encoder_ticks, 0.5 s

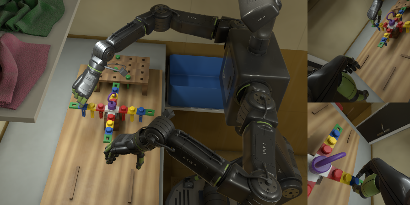R joints 92 16 -100 66 97 -42 -31, 634 4 130, 30 -10 -95, 30 95 0, 8, tips 15 30 124, 15 61 125, 6 45 63, -10 42 56, -22 42 51. L joints 96 84 -82 114 93 -67 4, 437 355 231, 0 2 -100, -90 44 1, 66, tips 15 -6 124, 21 -87 125, 4 -87 125, -13 -87 121, -27 -87 110. Torso joints 432. Base. Camera 388 1103 1161, -2 -74 -67, -100 -3 6
3098,2232,909,2794,3153,1574,1699,8,15,30,124,15,61,125,6,45,63,-10,42,56,-22,42,51,3145,3009,1120,3340,3107,1289,2094,66,15,-6,124,21,-87,125,4,-87,125,-13,-87,121,-27,-87,110,432,0,0,2048

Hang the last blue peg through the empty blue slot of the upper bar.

3118,2249,919,2817,3156,1554,1706,22,15,19,124,15,73,126,6,45,65,-10,42,59,-22,40,54,3145,3009,1120,3340,3107,1289,2094,66,15,-6,125,21,-87,125,4,-87,125,-13,-87,121,-27,-90,109,432,0,0,2048
